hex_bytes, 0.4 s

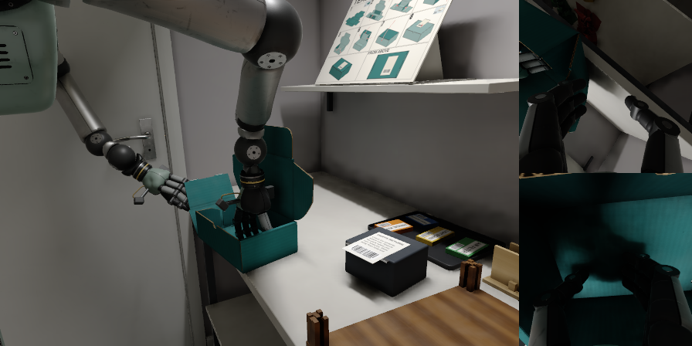R -30 386 788, 0 100 1, -55 -1 84, 50, tips 0 -34 145, 23 32 147, 0 33 147, -23 33 147. L -236 341 973, 77 64 -3, -45 58 68, 58, tips 0 39 145, 23 -36 146, 0 -37 146, -23 -37 146. Base. Camera 1186, -1 26 97, 100 6 0

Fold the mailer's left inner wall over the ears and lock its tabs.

8008008008008008008AF8007FC80C80080F8008008008008008008007574B58D374AB4C8568988008008008007EC800800800800800800800800800800
